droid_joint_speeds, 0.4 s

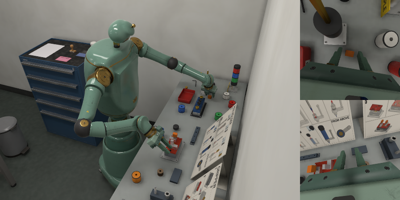R joints 42 74 -57 122 41 -61 -99, 506 -354 158, 74 -1 -67, -1 -100 1, 29. L joints 61 26 -56 48 60 -99 -52, 602 401 34, 10 43 -90, 98 -20 1, 48. Torso joints 358. Base. Camera 785 -1231 1157, -32 74 -59, 93 37 -4

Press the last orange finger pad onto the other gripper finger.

[0.00, 0.00, 0.00, 0.00, 0.00, 0.00, 0.00, 0.74, -0.01, -0.06, -0.03, -0.15, -0.07, 0.15, -0.07, 0.57, 0.000, 0.000, 0.000, 0.000]
